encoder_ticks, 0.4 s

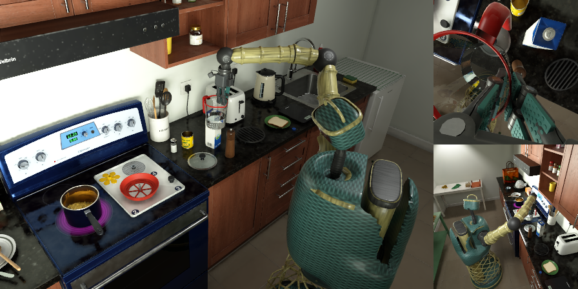R joints 162 40 32 96 -41 -87 43, 666 -327 360, 2 5 -100, -26 -96 -5, 9. Torso joints 563. Base. Camera 57 1212 1224, 31 -76 -57, -92 -39 2
3889,2508,2414,3146,1577,1060,2540,9,563,0,0,2048

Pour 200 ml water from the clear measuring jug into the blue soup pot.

3890,2508,2415,3145,1580,1062,2541,0,563,58,7,2200
